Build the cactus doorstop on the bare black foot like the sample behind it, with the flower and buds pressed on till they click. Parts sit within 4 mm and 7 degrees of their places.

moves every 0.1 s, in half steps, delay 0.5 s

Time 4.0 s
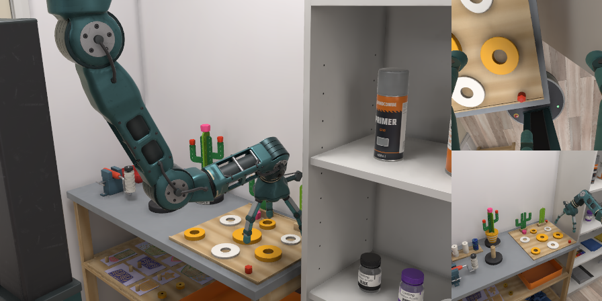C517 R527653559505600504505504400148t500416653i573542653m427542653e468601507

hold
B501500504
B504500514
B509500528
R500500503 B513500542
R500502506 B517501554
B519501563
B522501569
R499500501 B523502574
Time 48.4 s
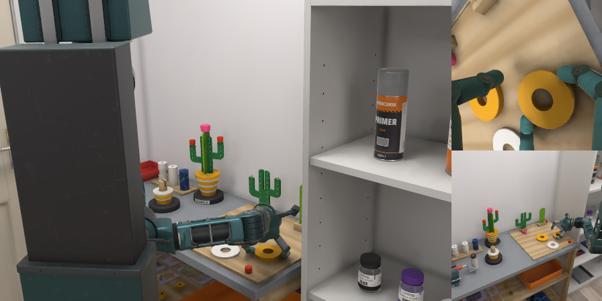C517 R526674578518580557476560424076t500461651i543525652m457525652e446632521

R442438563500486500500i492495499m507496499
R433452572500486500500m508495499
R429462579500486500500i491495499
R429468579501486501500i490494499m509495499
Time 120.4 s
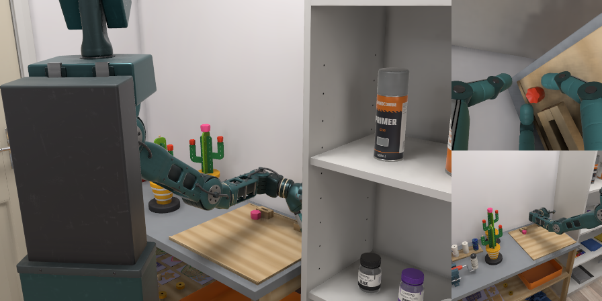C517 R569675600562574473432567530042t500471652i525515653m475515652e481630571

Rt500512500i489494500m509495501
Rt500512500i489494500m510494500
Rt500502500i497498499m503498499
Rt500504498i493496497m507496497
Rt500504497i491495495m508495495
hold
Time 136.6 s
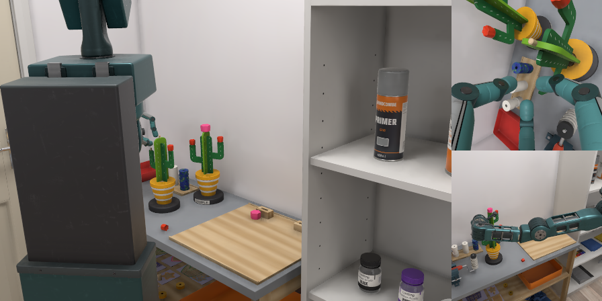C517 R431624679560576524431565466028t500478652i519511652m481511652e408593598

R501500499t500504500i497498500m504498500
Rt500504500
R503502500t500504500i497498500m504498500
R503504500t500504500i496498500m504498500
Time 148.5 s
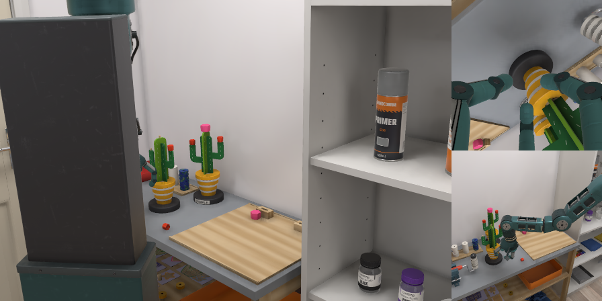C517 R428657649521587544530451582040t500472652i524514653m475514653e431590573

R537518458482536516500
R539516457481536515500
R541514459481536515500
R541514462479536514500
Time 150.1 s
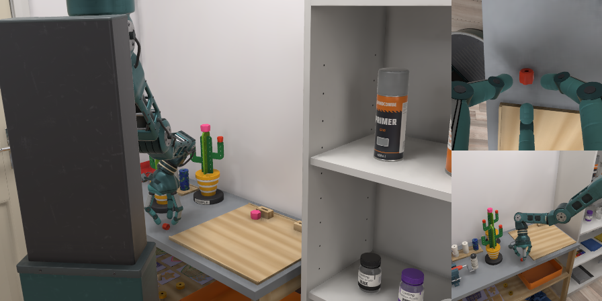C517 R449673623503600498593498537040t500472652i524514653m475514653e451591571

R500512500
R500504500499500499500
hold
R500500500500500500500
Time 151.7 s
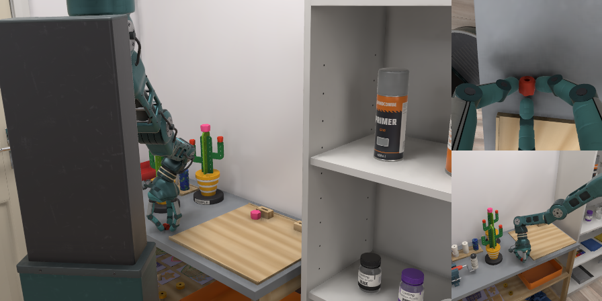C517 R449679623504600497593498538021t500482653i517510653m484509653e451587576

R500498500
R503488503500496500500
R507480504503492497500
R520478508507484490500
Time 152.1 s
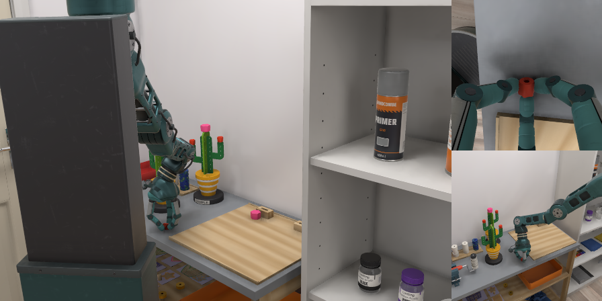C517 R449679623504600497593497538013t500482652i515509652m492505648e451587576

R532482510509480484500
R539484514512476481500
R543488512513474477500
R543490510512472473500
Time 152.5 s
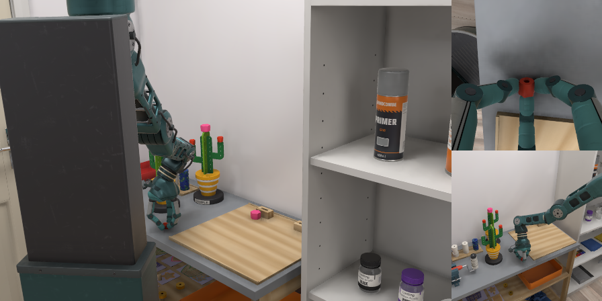C517 R449678623504600497592497539012t500482652i515509652m493504648e451587576

R543490507507474471500
R540488504506474470500
R538488503506476470500
R538488500503476470500
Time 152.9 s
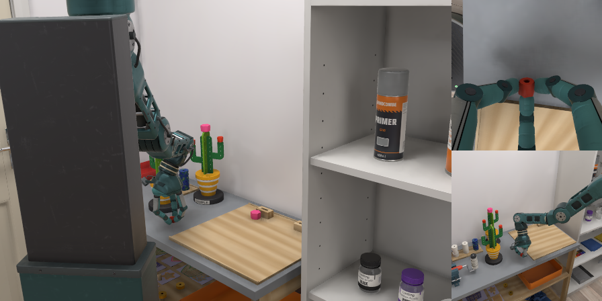C517 R455674626514599505585486550012t500482652i515509652m493504648e450591571

R538488497500478467500
R537488493499480466500
R537488493496480466500
R536488490496480466500
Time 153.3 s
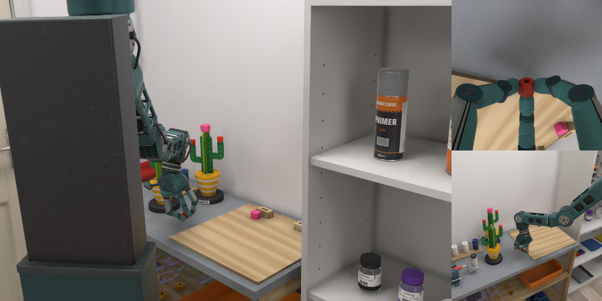C517 R465672628531594516569466564012t500482652i515509652m493504648e448595567

R533488487493482466500
R533488482492484465500i493494496
R533490479489486465500i493494496
R530494476489488465500i493494496
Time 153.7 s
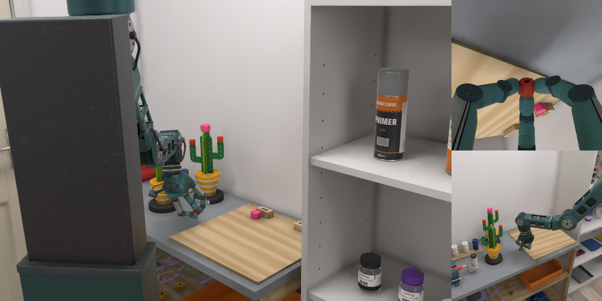C517 R474669627549584524548452574012t500482652i515509652m493504648e445597563

R529496472487488467500i493494496
R524504468487490467500i493494496
R519512471486492468500i493494496
R512518478489494476500i493494496
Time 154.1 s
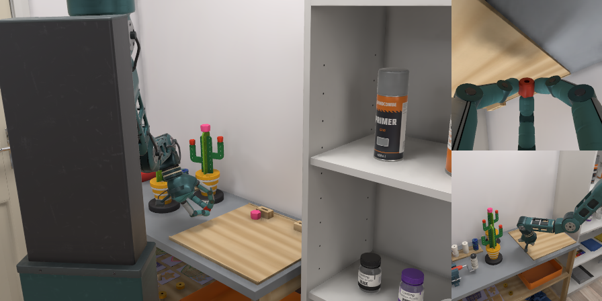C517 R482666625565571528524447581012t500482652i515509652m493504648e443600559

R505520491494496486500i493494496
R501522496498500493500i493494496
R500520500i493494496
Ri493494497
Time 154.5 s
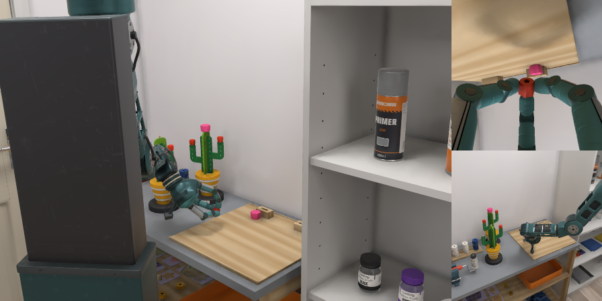C517 R489665619578556528504451587012t500482652i515509652m493504648e441601556

R500504500i493494497
Ri493494496
Ri493494496
R497500497i493493496
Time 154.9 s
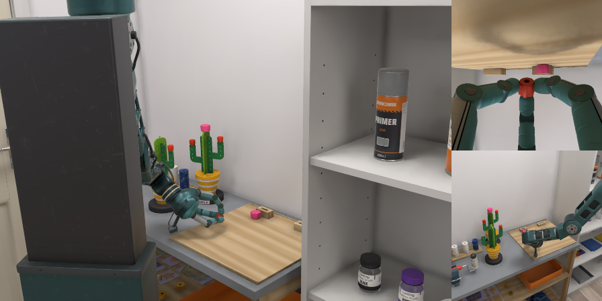C517 R490669616584547528495456590012t500482652i515509652m493504648e440600559

R481496488500494500500i493494496
R464494477500490500500i493494496
R452494466499486499500i493494496
R448498462500484500500i493493496
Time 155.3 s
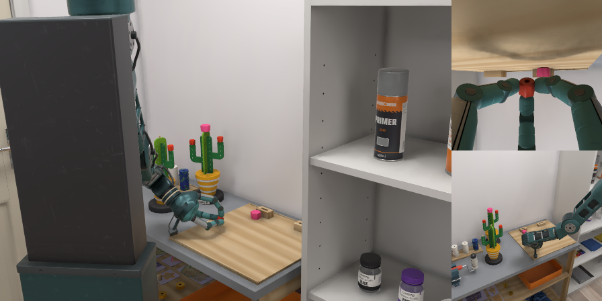C517 R490670616584547528495456589012t500483651i516509652m493504648e440599561

R452504466500486500500i493493496
R459510473500490500500i493493496
R471520481i493493496
R480530487i493493496
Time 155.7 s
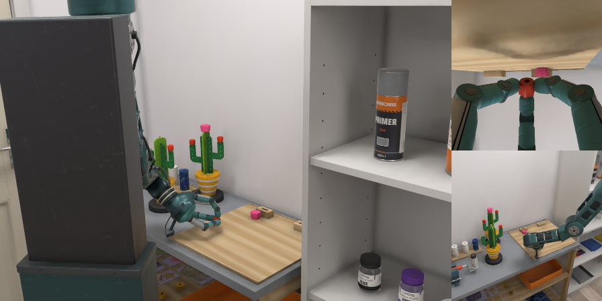C517 R487670614583547531492456589012t500483652i515509652m493504648e438602554

R488528492i493493496
R496520496i493493496
R499510499i493493496
R500504500i493493496
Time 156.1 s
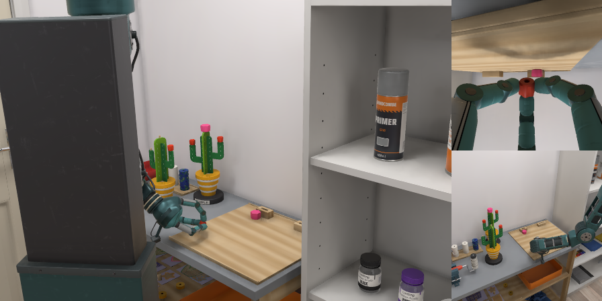C517 R476670607579547539483456588012t500483652i515509652m493504648e436607542

Ri493493496
Ri493493496
Rt500505498i495495497
Rt500502499i498498499
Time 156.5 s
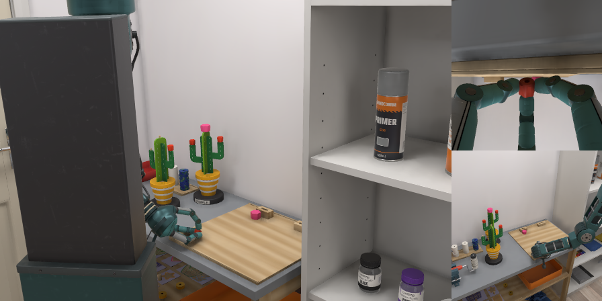C517 R473676605579547539483456588012t500483652i515509652m493504648e435606543

R500500500t500499500i501500500m499500500
Rt500498500i501501500m499501500
Rt500498500i501501500m498501500
Rt500498500i501501500m498501501
hold
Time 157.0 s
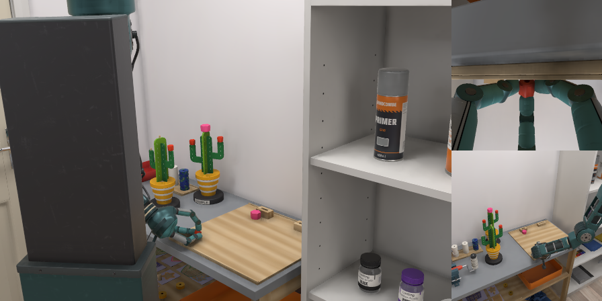C517 R473676605579547539483456588012t500482652i516509652m493504648e435606543

Rm499501500
Rm495503502
Ri501501500m493504503
Rt500499501m492504504
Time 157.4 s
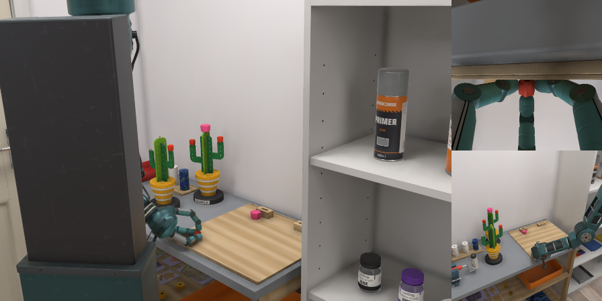C517 R473676605579547539483456588016t500480652i517510652m492505648e435606543

hold
Rm496502501
Rt500498500i502501500m496502500
R500496500t500492500i507504500m492505500
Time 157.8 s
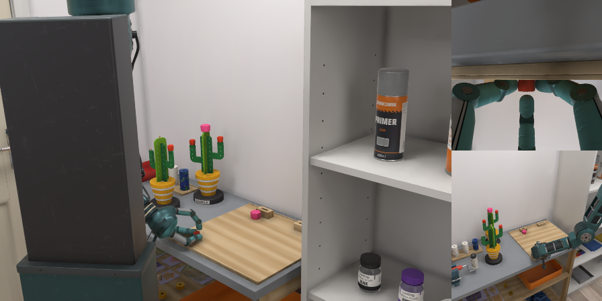C517 R473676605579547539483456588020t500479652i518510652m489506649e435606543

R500492500t500491500i509505500m492505500
R500486500
R500480500i504502500
R500470500
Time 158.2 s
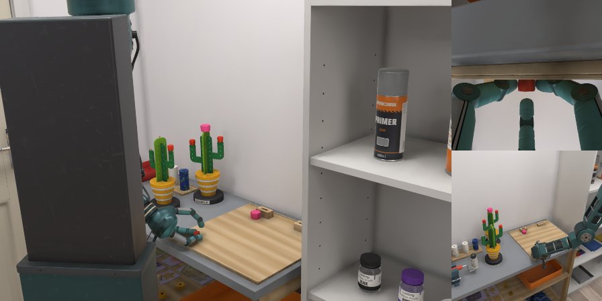C517 R473676605579547539483456588026t500478653i519511652m482510652e435606543

R500464500
R500474500
hold
hold
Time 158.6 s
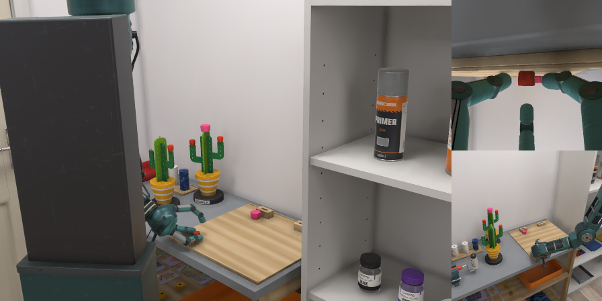C517 R473674605579547539483456588044t500469653i527515652m474515652e435607542

hold
R500496500507500504500t500497500i502501500m497502500
R500490500513500509500
R503486497519500518500t500498500
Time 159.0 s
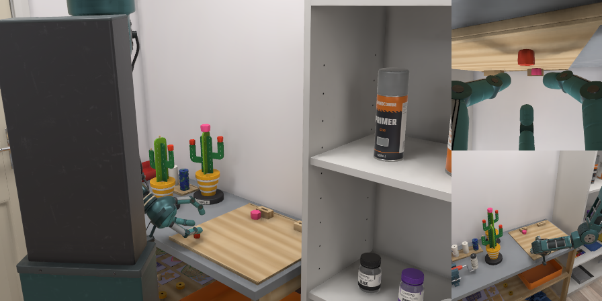C517 R473668605579547539483456588045t500469653i527516652m474515652e436607538

R503486497526500524500
R503486494529500527500
R501486493527500527500
R501486493525502529500
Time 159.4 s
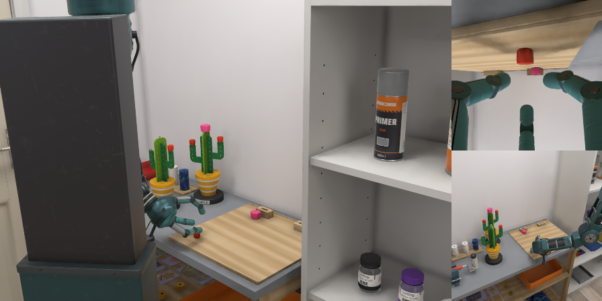C517 R473668605578548540484453587047t500468653i528516652m473516652e436608537

R501488493524504530500
R501490493522504532500
R501492493522504532500
R503496494521504533500
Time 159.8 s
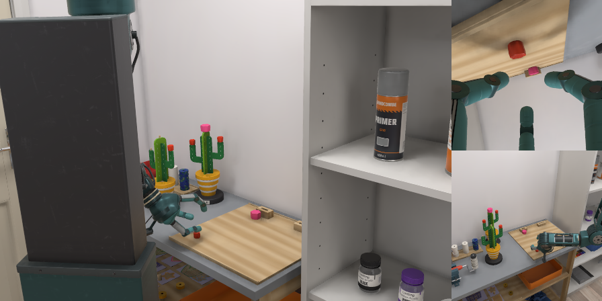C517 R473665604569553549494436577050t500466653i529517652m471517652e438609527

R504498498518504533500
R503502503517506535500
R502504507516506536500
R503504508513508536500
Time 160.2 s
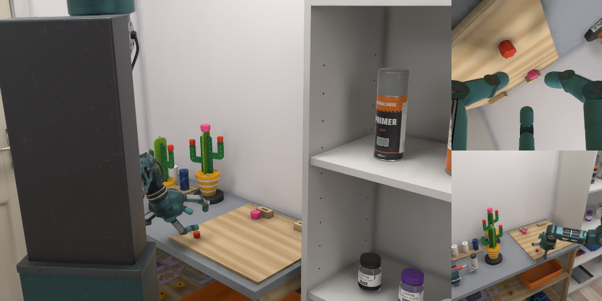C517 R473663603558558557512424564051t500466653i529517652m471517652e439610517

R503502508511508535500
R503504508510508536500
R500504508510510536500
R502506507507510537500
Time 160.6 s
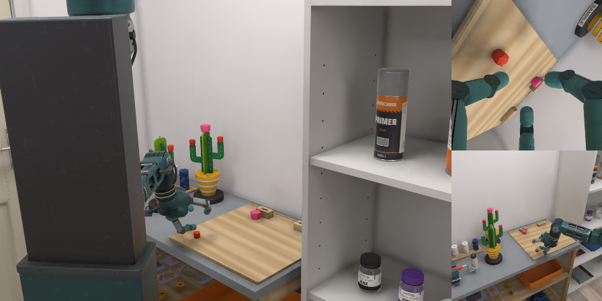C517 R473663603545563563534422553051t500466653i529517652m471517652e437609512

R500510503504510537500
R501512501504510537500
R500516500506512538500
R501518499506512535500
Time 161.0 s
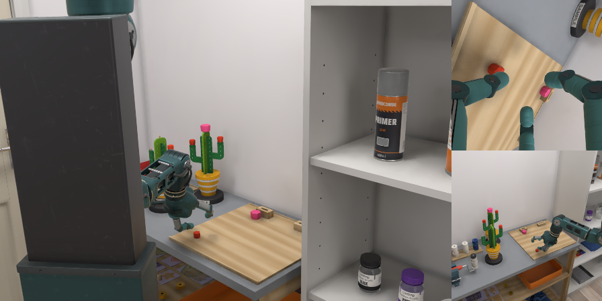C517 R474663605531568566557431544051t500466653i529517652m471517652e437609515

R501518499505512532500
R501516499504508523500
R501514499502504515500
R500510500
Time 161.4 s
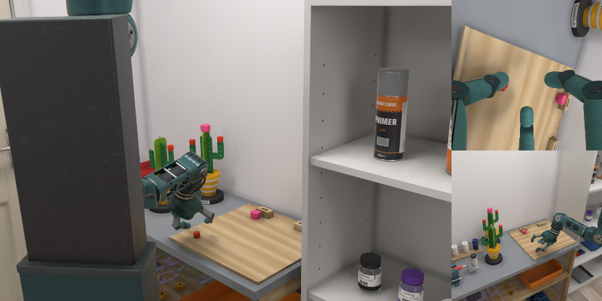C517 R473666606517572567577448536051t500466653i529517652m471517652e439610519

hold
hold
hold
R500510500t500506500i495497500m504498500
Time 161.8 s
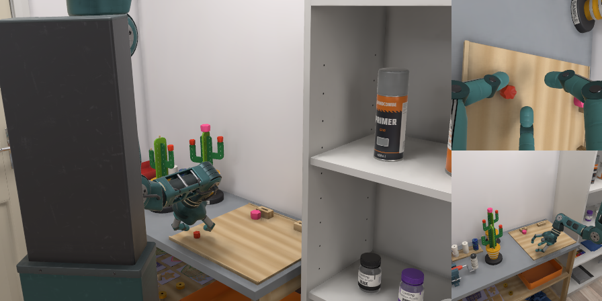C517 R473669606507572569589464528051t500466653i529517652m471517652e441610522

R500522497500502500500t500512500i490494500m509495500
R501526499t500513500i490494500m510494500
R499526499t500513500i489494500m510494500
R500516500t500506500i490494500m510494500
Rt500506500i495497500m508495500
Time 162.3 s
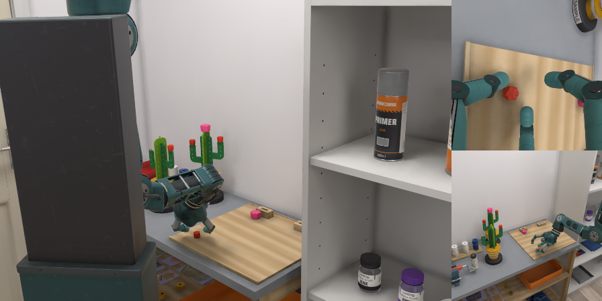C517 R473670606506572569590466528051t500466653i529517652m471517652e442609523

Rt500502499m501500499
Rt500506497i497498497m503498497
Rt500509496i493496496m508495495
Rt500507497
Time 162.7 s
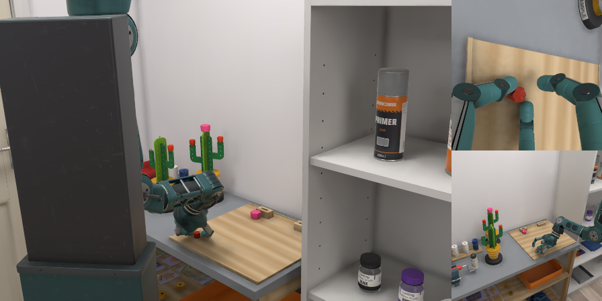C517 R473675606507572569590466527027t500480653i519511653m480512652e443609523

hold
hold
R499478501500504500500
R497452506499508499500
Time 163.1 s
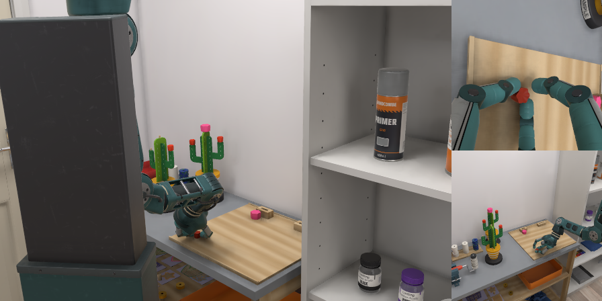C517 R473676605507572569590465527019t500483653i513508652m482510653e443609524

R495428517499512499500
R494412530501516499500
R492404544501520499500
R491408554500522500500
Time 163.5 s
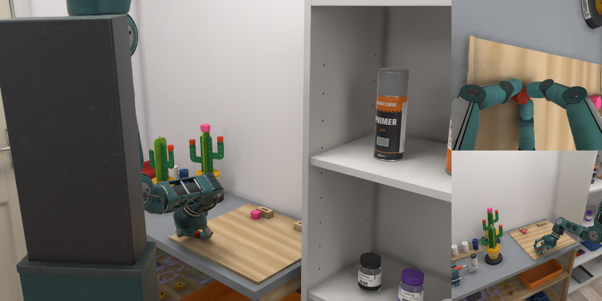C517 R473676605507572569590466527013t500484652i507504649m482510652e443609524

R490412564500524500500
R489418571500524500500
R487424575500526500500
R485426578499526499500
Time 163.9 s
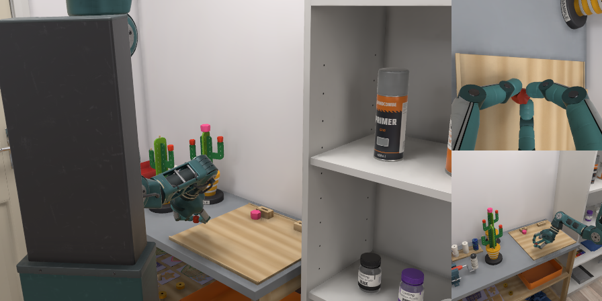C517 R473662609513572568592465519013t500484652i507504649m482510652e440610521

R481430583499526499500
R479434584500526500500
R476436587500526500500
R472440586500526500500
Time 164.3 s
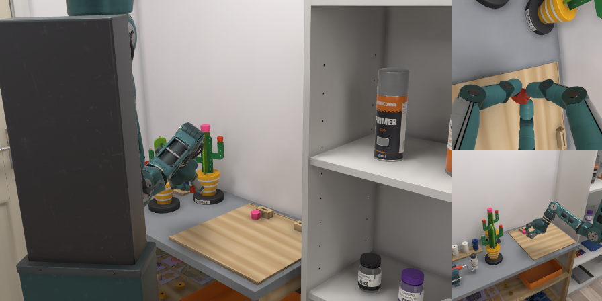C517 R471643622525572564593464504013t500484652i507504649m482510652e443609528

R465442588500528500500
R461446586499528499500
R455450587499526499500
R447454584500526500500
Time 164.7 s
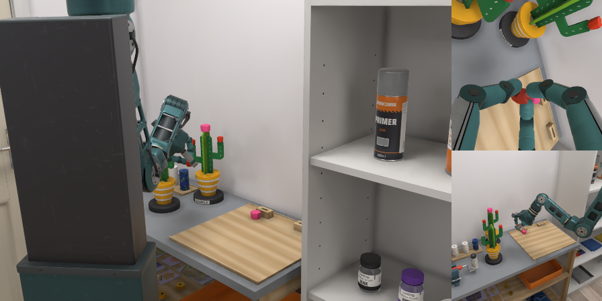C517 R467628639538573557592463486013t500484652i507504649m482510652e446605545

R435462579500526500500m510496496
R425474572500526500500
R419498556500524500500m510496496
R418526539500522500500m510496496
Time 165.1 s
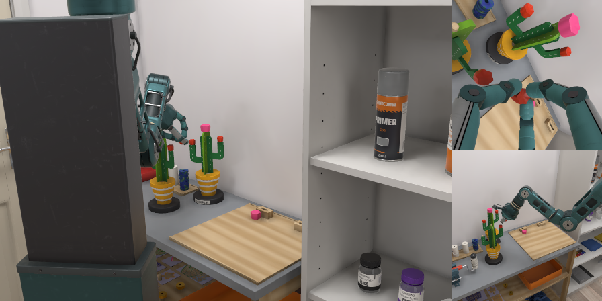C517 R461616658549573548587463468013t500484652i507504649m482510652e443596565

R433558520500520500500m510496496
R452578508500518500500m510496496
R476576500500512500500m510496496
R491556498m510496496
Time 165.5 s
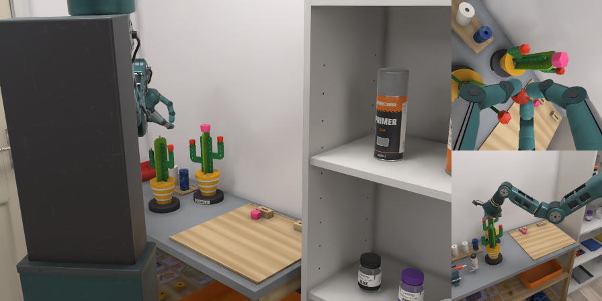C517 R448608674558573536579462452013t500484652i507504649m483510652e433581583

R501532499m510496496
Rm510496496
Rm510496496
Rm510496496
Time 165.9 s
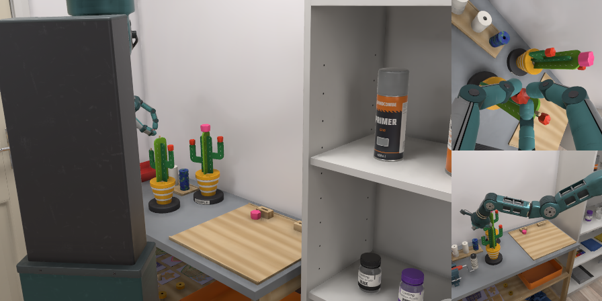C517 R433617680563573526570461440013t500484652i507504649m483510652e423571589

R500502500m510496496
R500504500501500501500m510496496
R500508500503502503500m510496496
R501512499m510496496
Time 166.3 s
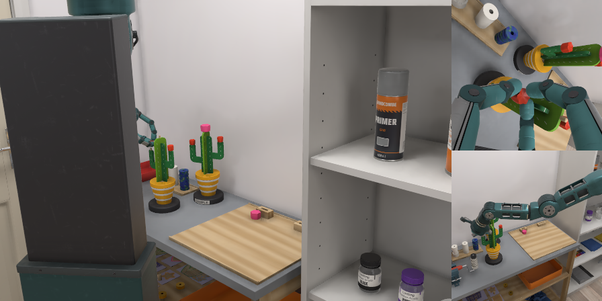C517 R432625679564573525568461438013t500484652i507504649m483510652e422569590

R501512499m510496496
Rm510496496
Rm510496496
Rm510496496
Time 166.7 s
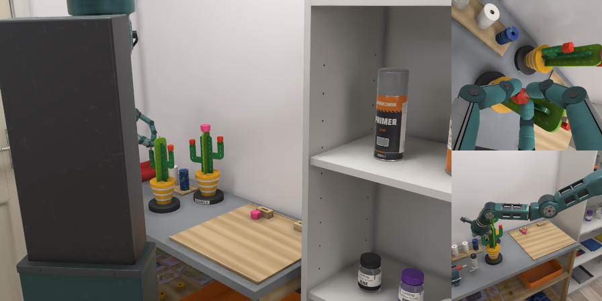C517 R432626679563573525569462438013t500484652i507504649m483510652e423570590

R500500500m510497496
Rt500507497i498499499m512495495
R500504500t500509496i495497497m515494493
R500510500t500510495m516493492
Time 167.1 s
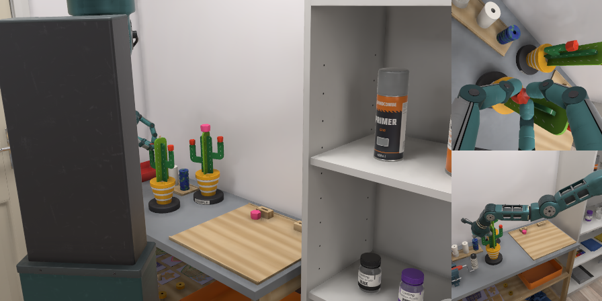C517 R432628679563573525568463437013t500484652i507504649m483510652e423570590

R500512500m516493492
R501512499m515494492
R504514496m515494493
R504518496m515494493
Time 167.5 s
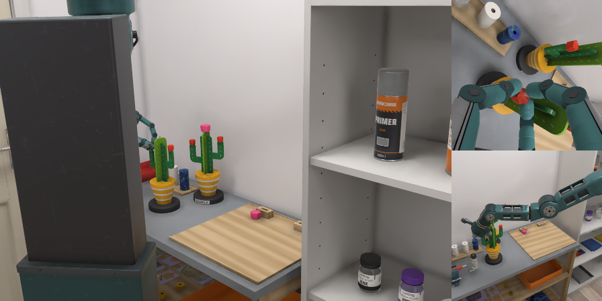C517 R432628679563573525568463437012t500484652i506504649m483510652e423570590

R504518496m514494493
Rm514494493
Rm514494493
Rm514495494
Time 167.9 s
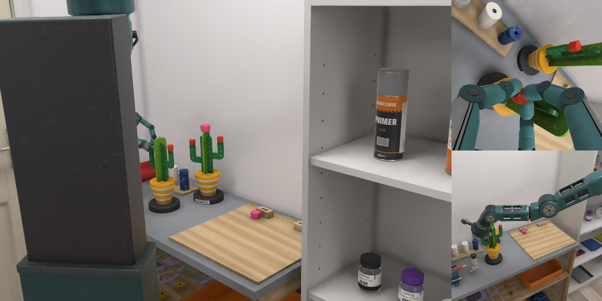C517 R432629679563573526569463437009t500484652i504502647m484509652e423569590

Rm514495494
R503512494i497498498m514495494
R503508497m514495494
R501506499m514495494
